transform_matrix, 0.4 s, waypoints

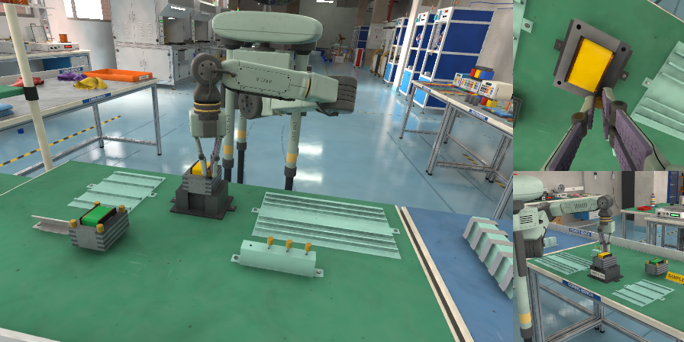R 639 -49 136, 2 2 -100, -42 91 1, 10. Base. Camera 1325 186 466, -90 -14 -42, -18 98 6
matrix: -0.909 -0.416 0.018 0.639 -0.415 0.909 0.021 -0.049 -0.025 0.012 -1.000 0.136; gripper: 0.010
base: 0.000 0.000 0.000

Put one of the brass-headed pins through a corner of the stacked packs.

matrix: -0.909 -0.416 0.018 0.639 -0.416 0.909 0.022 -0.049 -0.025 0.012 -1.000 0.129; gripper: 0.008
